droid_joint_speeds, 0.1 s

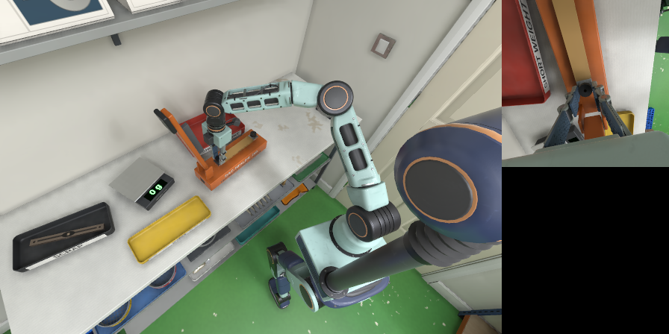R joints -2 53 61 81 -47 73 -52, 485 350 110, 1 1 -100, -88 -48 -1, 28. Torso joints 328. Base. Camera -80 453 873, 52 -23 -82, -32 -94 6

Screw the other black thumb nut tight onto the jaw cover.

[-0.16, -0.23, -0.43, 0.03, 0.39, -0.23, 1.85, 0.82, 0.000, 0.000, 0.000, 0.00]
